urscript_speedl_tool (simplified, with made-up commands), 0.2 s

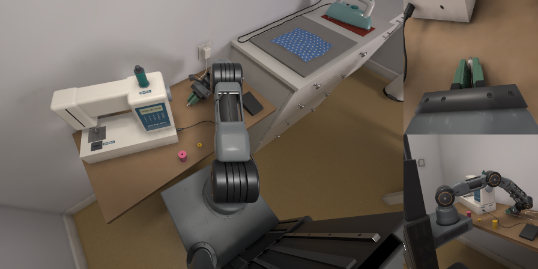R -55 682 610, -67 57 -48, -59 -1 81, 11. Base. Camera 705, 0 86 51, 100 0 0

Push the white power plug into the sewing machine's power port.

speedl(in_tool([0.110, -0.024, -0.041, -0.09, -0.03, 0.10]), a=5)
rq_move(254)
set_base([0.000, 0.000, 0.00])
